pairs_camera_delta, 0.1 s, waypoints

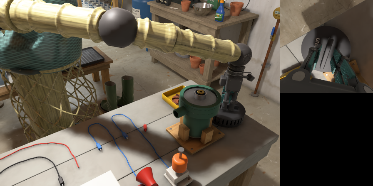R 382 44 992, 2 82 58, -20 57 -80, 38. Camera 688, -3 -82 -57

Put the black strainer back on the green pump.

position x=-1 y=-1 z=+0 rotation rx=-0.1 ry=+0.8 rz=+0.3
